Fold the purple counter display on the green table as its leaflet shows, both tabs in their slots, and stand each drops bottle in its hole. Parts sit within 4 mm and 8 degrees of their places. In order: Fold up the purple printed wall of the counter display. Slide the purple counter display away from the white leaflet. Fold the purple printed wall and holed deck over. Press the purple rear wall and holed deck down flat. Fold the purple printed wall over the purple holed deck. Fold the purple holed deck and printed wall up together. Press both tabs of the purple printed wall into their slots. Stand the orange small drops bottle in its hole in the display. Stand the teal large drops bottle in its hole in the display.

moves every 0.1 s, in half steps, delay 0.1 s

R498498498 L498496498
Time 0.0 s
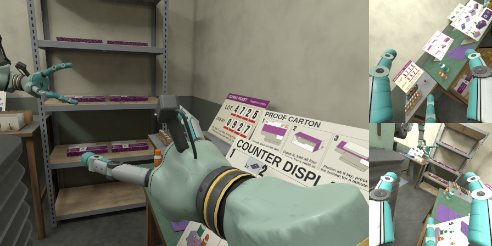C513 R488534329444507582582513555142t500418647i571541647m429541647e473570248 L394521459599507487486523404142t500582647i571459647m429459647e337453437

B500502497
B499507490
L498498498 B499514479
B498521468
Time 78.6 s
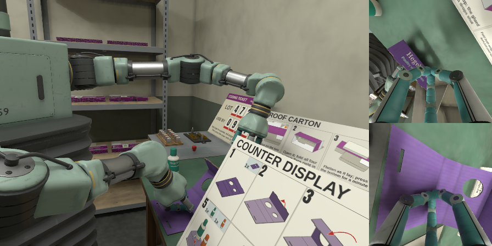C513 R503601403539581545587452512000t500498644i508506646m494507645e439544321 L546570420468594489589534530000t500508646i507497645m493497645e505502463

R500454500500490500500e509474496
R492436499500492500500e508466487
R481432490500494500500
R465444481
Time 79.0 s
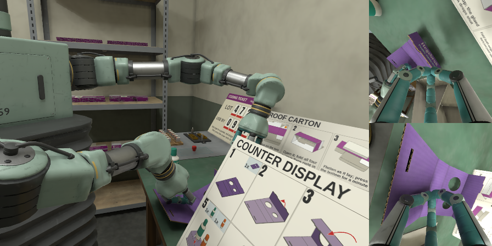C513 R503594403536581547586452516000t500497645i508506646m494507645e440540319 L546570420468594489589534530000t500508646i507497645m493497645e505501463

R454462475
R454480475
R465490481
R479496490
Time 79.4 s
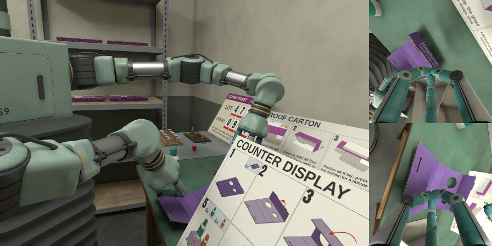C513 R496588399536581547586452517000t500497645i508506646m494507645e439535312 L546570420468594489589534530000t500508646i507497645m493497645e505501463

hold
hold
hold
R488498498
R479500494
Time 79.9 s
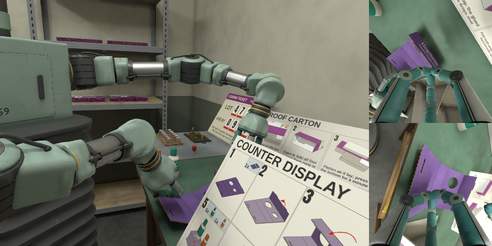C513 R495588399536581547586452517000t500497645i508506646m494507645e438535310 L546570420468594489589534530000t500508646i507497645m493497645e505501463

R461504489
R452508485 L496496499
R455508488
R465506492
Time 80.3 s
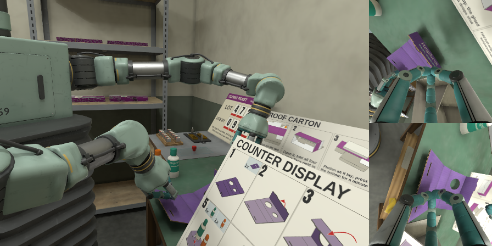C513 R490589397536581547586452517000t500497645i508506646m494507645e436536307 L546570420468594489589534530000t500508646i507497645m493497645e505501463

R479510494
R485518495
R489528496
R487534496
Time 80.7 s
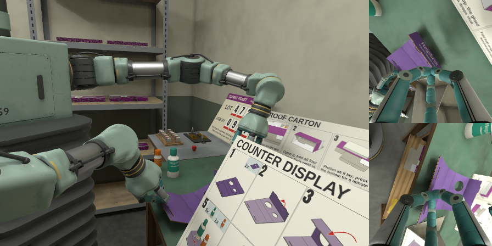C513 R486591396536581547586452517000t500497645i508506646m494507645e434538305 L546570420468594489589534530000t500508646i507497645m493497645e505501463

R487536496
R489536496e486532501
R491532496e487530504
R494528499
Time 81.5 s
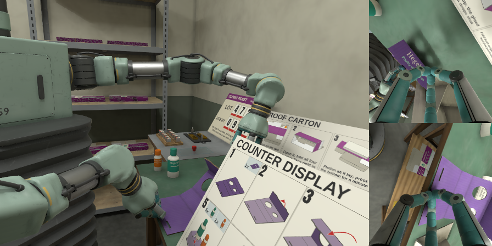C513 R484602395536581547586452517000t500497645i508506646m494507645e430546305 L546570420468594489589534530000t500508646i507497645m493497645e505501463

R524498513
R528498513
R526498511
R523498510
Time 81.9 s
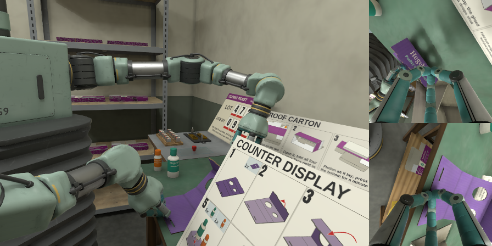C513 R488602397536581547586452517000t500497645i508506646m494507645e433545309 L546570420468594489589534530000t500508646i507497645m493497645e505501463

R513500504
R506502503
hold
hold
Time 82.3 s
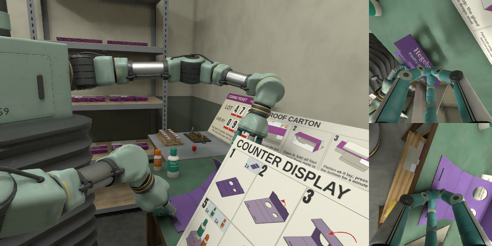C513 R491602398536581547586452517000t500497645i508506646m494507645e434545310 L546570420468594489589534530000t500508646i507497645m493497645e505501463

L500508502499498504500
L501522504497496508500
L501544506496492513500
L499554506493490515500
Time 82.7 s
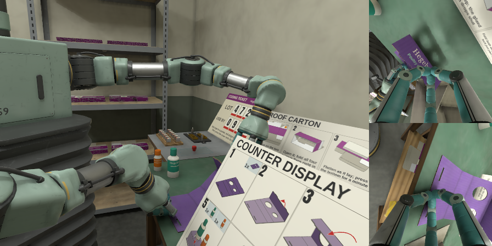C513 R491602398536581547586452517000t500497645i508506646m494507644e434545311 L546572420465593487588537531000t500508646i507497645m493497645e505503462

L493556503495492515500
L488544498496496511500
L485530495497498508500
L485516495
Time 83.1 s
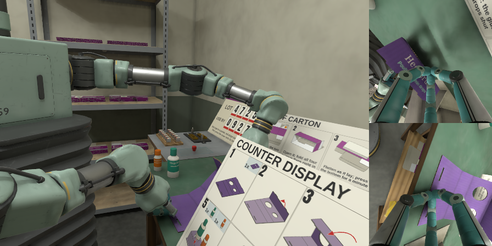C513 R491602398536581547586452517000t500497645i508506646m494507644e434545311 L545582420458589483582546534000t500508646i507497645m493497645e506511456

L485508495
L483502495
L475490491503500496500
L466476488503500492500
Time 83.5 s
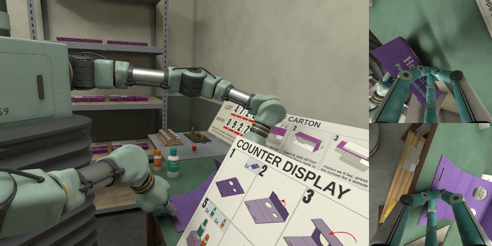C513 R491602398536581547586452517000t500497645i508506646m494507644e434545311 L543584419457589482582546533000t500508646i507497645m493497645e506512458

L454460483507500483500
L441456477511500476500
L430456473514500468500e481452562
L422462470515500462500e480458553
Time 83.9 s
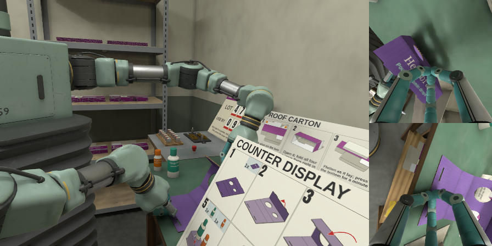C513 R491602398536581547586452517000t500497645i508506646m494507644e434545311 L536578417467594487586535536000t500508646i506498645m493498645e504507468

L421470467515500460500
L421480467515500464500
L428492471511500474500
L436504474507500485500
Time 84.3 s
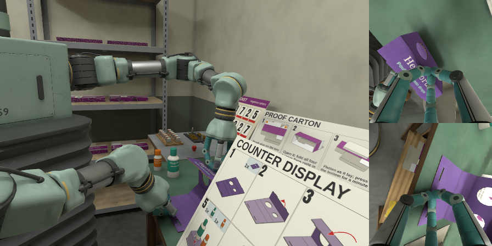C513 R491602398536581547586452517000t500497645i508506646m494507644e434545311 L522573411492600496592509538000t500508646i506498645m493498645e500499477

L453518481499500506500
Rm505493497 L470530488491500525500
L491540496485500536500
L506548503485500538500m507502496
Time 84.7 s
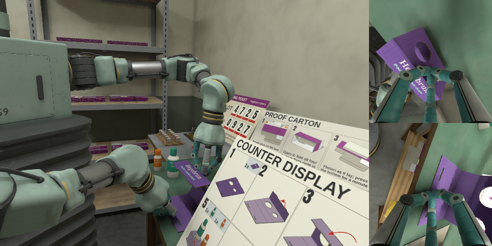C513 R491602398536581547586452517000t500497645i508506646m495507645e434545311 L516576409486599494591515538000t500508646i506498645m493498645e501501476

L517550507486500530500i492503495
L523548510490500523500i494502496
L524544511494500513500i494502497m506502497
L521540510497500508500
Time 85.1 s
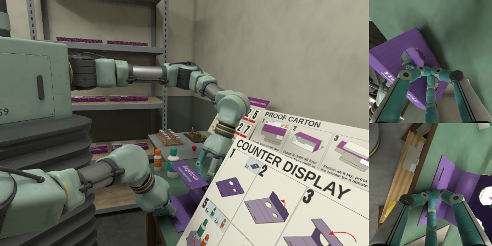C513 R491602398536581547586452517000t500497645i508506646m495507645e434545311 L519585410468594487587534536000t500508646i506498644m494498644e502508475

L506524503
L488510498500500498500
L475498491503500492500
L471496491504500491500i492503495
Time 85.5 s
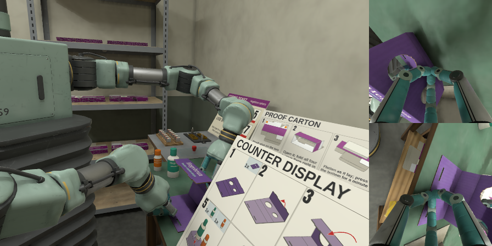C513 R491602398536581547586452517000t500497645i508506646m495507645e434545310 L520589410467593486586536536000t500508646i506498644m493498644e502510474

L472498489504500491500i493502496
L477498492503500492500i494502497
hold
L491498496
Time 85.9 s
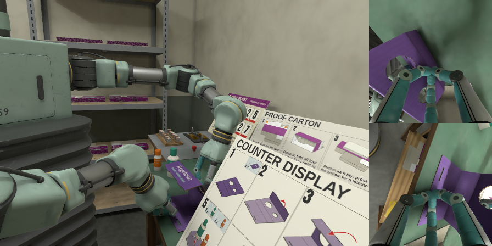C513 R491602398536581547586452517000t500497645i508506646m495507645e434545311 L517588409471595488588531536000t500508646i506498644m493498644e502510475

hold
hold
hold
L506502503496502511500
L517504509491502525500
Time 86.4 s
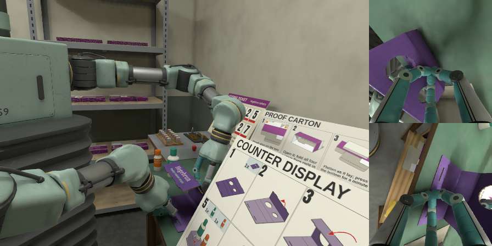C513 R491602398536581547586452517000t500497645i508506646m495507645e434545311 L517588409472595488588531536000t500508646i506498644m494498644e502510475

L526508513485500536500
L526510511485500540500
L526512511482500541500
L526512511482500541500
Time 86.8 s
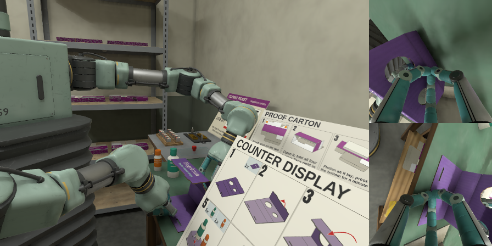C513 R491602398536581547586452517000t500497645i508506646m495507645e434545311 L521590410452586481579552533000t500508646i506498644m493498645e503515468

L526514511483500538500
L524514511486500530500
L525514509490500519500
L524512511496500509500
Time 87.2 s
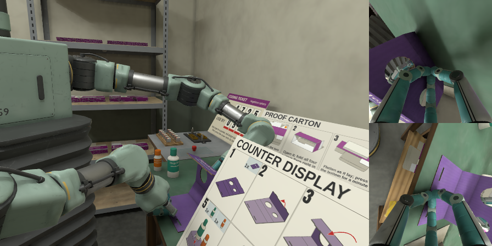C513 R491602398536581547586452517000t500497645i508506646m495507645e434545311 L525592412436572474567569527000t500508646i506497645m493497645e505521458

L524508511500500502500i493503496
L524506513503500496500i494502496
L522504512503500494500i494502497e485550406
L516496511503500492500e492536431
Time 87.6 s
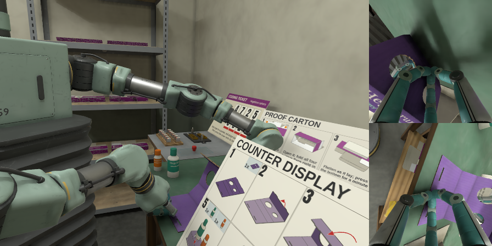C513 R491602398536581547586452517000t500497645i508506646m495507645e434545311 L530594414433569473564572526000t500508646i506497644m493497645e505528445

L513486506504502491500e499496484
L515470509505502485500e511446551
L520454514508500479500
L526438515511498472500
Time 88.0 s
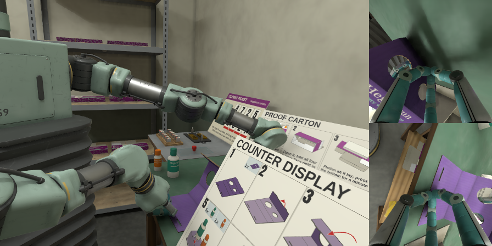C513 R491602398536581547586452517000t500497645i508506646m495507645e434545311 L535594416436573475568568527000t500508646i506497645m494497645e505528441

L526430513512498468500
L521428508512500468500
L515430505512500470500
L508442503508500477500
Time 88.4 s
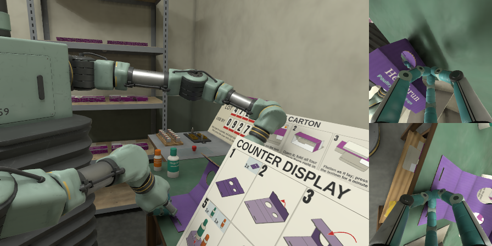C513 R491602398536581547586452517000t500497645i508506646m495507645e434545311 L540583418451585480578553532000t500508646i506497645m494497645e506513456

L504458503507500485500
L500476502504500491500
hold
hold
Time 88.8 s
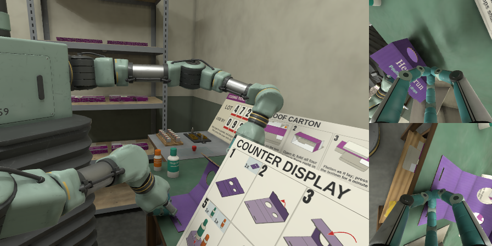C513 R491602398536581547586452517000t500497645i508506646m495507645e434545311 L542576419461591484584543534000t500508646i506497645m494497645e505505462

L496496499
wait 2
L490494498
L483492495
L472490489
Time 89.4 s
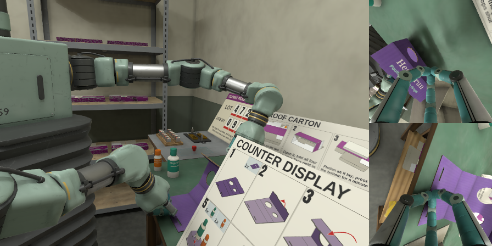C513 R491602398536581547586452517000t500497645i508506646m495507645e434545311 L542575419461591484584542534000t500508646i506497645m494497645e505505463

L462490485
L462492485
L472496489
L481500494
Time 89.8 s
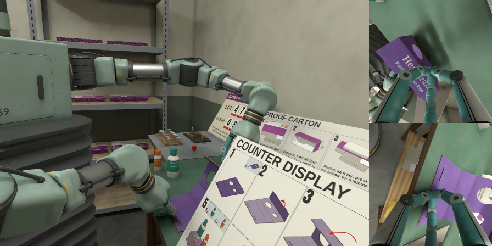C513 R491602398536581547586452517000t500497645i508506646m495507645e434545311 L537574417462591484584542534000t500508646i506497645m494497645e504504467

L487502496
L485500495503500496500
L481496492506500489500
L473488491510500479500
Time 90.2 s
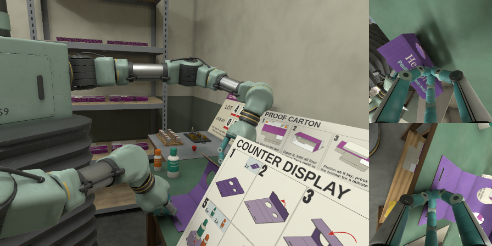C513 R491602398536581547586452517000t500497645i508506646m495507645e434545311 L535575416462591484584541534000t500508646i506497645m494497645e504504469

L466486488511500474500
L454482483512500468500
L441484477515500462500
L430488473518500459500
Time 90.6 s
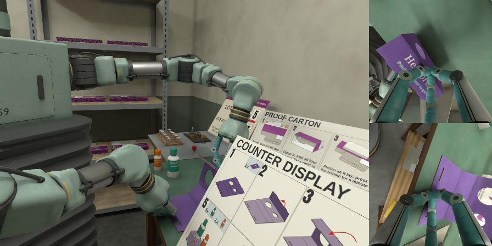C513 R491602398536581547586452517000t500497645i508506646m495507645e434545311 L530573414475596490589526536000t500508646i506497645m493497645e501501474

L420494469518500457500
L420504469518500457500
L422512470518500457500m511504493
L430522473518500459500m516505490
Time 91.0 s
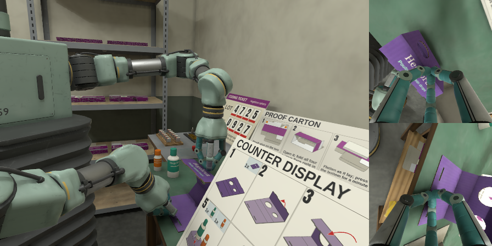C513 R491602398536581547586452517000t500497645i508506646m495507645e434545311 L519571410501600500593499538000t500508646i506497644m494498645e500497476

L438528474517500460500i493503496m516506489
L447532478514500466500i489504493m509503494
L459534482511500472500i492503496m506502497
L470534488510500479500i493502497m505502497e516508434
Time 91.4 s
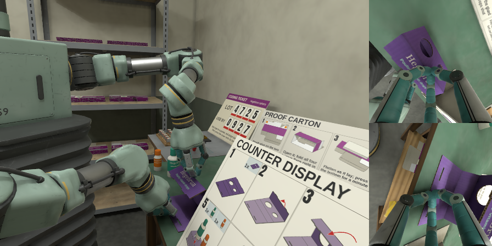C513 R491602398536581547586452517000t500497645i508506646m495507645e434545311 L508575405525596510589473536000t500509646i506498644m495498644e504496465

L477532492507500483500i494502497
L487522496m505502497
L492512499
L498504500i495502497
